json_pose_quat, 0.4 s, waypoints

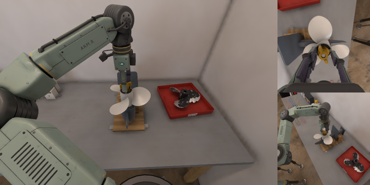R 630 134 288, 0 0 -100, -99 -14 0, 44. Base. Head 9 41. Camera 239 13 596, 74 12 -66, 16 -99 0
{"arm": {"position": [0.630, 0.134, 0.288], "rotation": [0.001, -0.754, 0.656, -0.001], "gripper": 0.044}, "base": [0.000, 0.000, 0.000], "head": [0.157, 0.721]}

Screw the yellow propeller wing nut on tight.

{"arm": {"position": [0.629, 0.134, 0.335], "rotation": [-0.001, -0.755, 0.656, 0.000], "gripper": 0.091}, "head": [0.155, 0.721]}
